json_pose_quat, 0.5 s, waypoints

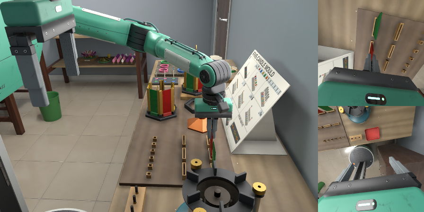R 404 -298 433, 0 0 -100, 0 -100 0, 110. L 698 52 109, 1 -1 -100, -100 1 -1, 2. Base. Camera 594 -660 575, -8 89 -45, 100 7 -3
{"right": {"position": [0.404, -0.298, 0.433], "rotation": [0.001, -1.000, 0.000, 0.001], "gripper": 0.110}, "left": {"position": [0.698, 0.052, 0.109], "rotation": [0.002, -0.704, 0.710, -0.006], "gripper": 0.002}, "base": [0.000, 0.000, 0.000]}

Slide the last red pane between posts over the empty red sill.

{"right": {"rotation": [0.000, -1.000, 0.000, 0.001]}, "left": {"position": [0.685, 0.073, 0.188], "rotation": [0.000, -0.683, 0.730, -0.004], "gripper": 0.000}}
